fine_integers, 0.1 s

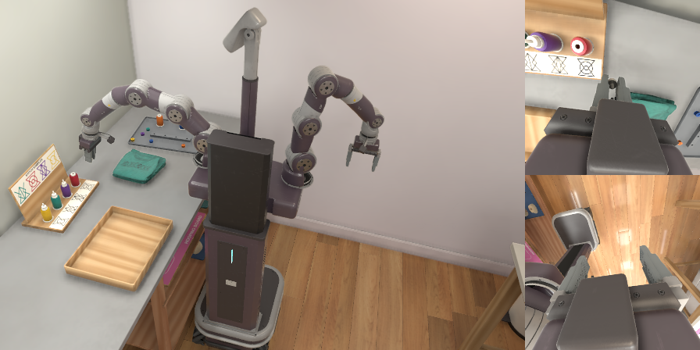R 169 -426 280, 0 0 -100, 0 -100 0, 94. L 32 734 129, 0 21 -98, 100 0 0, 16. Base. Camera -1285 -294 1316, 76 14 -63, 24 -97 7
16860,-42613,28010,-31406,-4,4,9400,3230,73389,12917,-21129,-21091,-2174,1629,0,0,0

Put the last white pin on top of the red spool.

16846,-42597,28018,-31418,-3,18,9400,-1329,76364,12711,-19941,-22096,-2092,1057,0,7,1
